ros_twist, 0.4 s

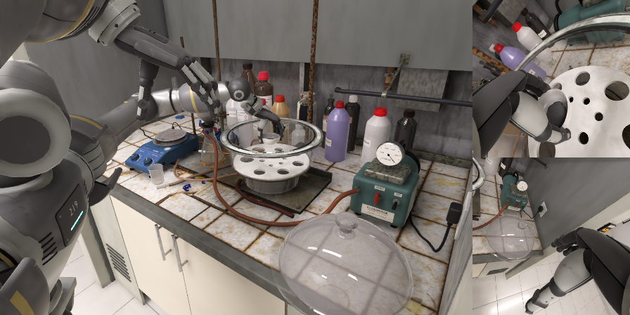R 365 5 456, 0 0 -100, 100 0 0, 81, tips 13 -10 103, 18 89 104, 3 90 105, -11 90 102, -24 88 86. L 596 497 183, 0 -1 -100, -98 -20 1, 54, tips 13 -6 104, 17 -72 105, 3 -73 105, -11 -69 102, -23 -69 91. Camera 417 -397 574, 6 89 -45, 99 -10 -6

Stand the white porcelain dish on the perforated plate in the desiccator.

right_twist: {linear: {x: 0.000, y: 0.000, z: 0.000}, angular: {x: 0.00, y: 0.00, z: 0.00}}
right_gripper: {position: 0.081}
right_thumb: {thumb_x: 0.000, thumb_y: 0.000, thumb_z: 0.000}
right_index: {index_x: 0.000, index_y: 0.000, index_z: 0.000}
right_middle: {middle_x: 0.000, middle_y: 0.000, middle_z: 0.000}
right_ring: {ring_x: 0.000, ring_y: 0.000, ring_z: 0.000}
right_little: {little_x: 0.000, little_y: 0.000, little_z: 0.000}
left_twist: {linear: {x: -0.001, y: 0.004, z: -0.110}, angular: {x: 0.00, y: 0.00, z: 0.00}}
left_gripper: {position: 0.039}
left_thumb: {thumb_x: 0.000, thumb_y: 0.000, thumb_z: 0.000}
left_index: {index_x: 0.000, index_y: 0.000, index_z: 0.000}
left_middle: {middle_x: 0.000, middle_y: 0.000, middle_z: 0.000}
left_ring: {ring_x: 0.000, ring_y: 0.000, ring_z: 0.000}
left_little: {little_x: 0.000, little_y: 0.000, little_z: 0.000}
